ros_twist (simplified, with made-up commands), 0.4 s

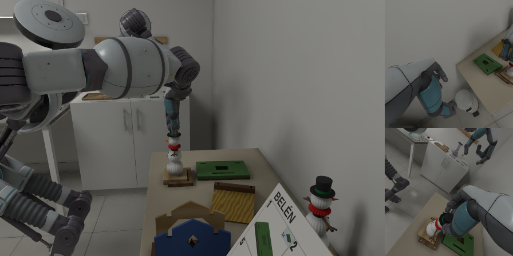R 606 -284 198, 1 0 -100, 1 100 0, 36, tips 21 30 154, 34 86 155, 9 87 154. L 587 23 323, 0 1 -100, -99 12 0, 41, tips 22 -16 147, 22 -101 148, 9 -54 93. Base. Camera 549 -1213 522, 12 94 -33, 99 -13 -1

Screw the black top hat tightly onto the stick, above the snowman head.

right_twist: {linear: {x: 0.001, y: 0.000, z: 0.000}, angular: {x: -0.01, y: 0.00, z: 1.94}}
right_gripper: {position: 0.036}
right_thumb: {thumb_x: 0.000, thumb_y: 0.000, thumb_z: 0.000}
right_index: {index_x: 0.000, index_y: 0.000, index_z: 0.000}
right_middle: {middle_x: 0.000, middle_y: 0.000, middle_z: 0.000}
left_twist: {linear: {x: 0.000, y: 0.000, z: 0.000}, angular: {x: 0.00, y: 0.00, z: 0.00}}
left_gripper: {position: 0.041}
left_thumb: {thumb_x: 0.000, thumb_y: 0.000, thumb_z: 0.000}
left_index: {index_x: 0.000, index_y: 0.000, index_z: 0.000}
left_middle: {middle_x: 0.000, middle_y: 0.000, middle_z: 0.000}
cmd_vel: {linear: {x: 0.000, y: 0.000}, angular: {z: 0.000}}
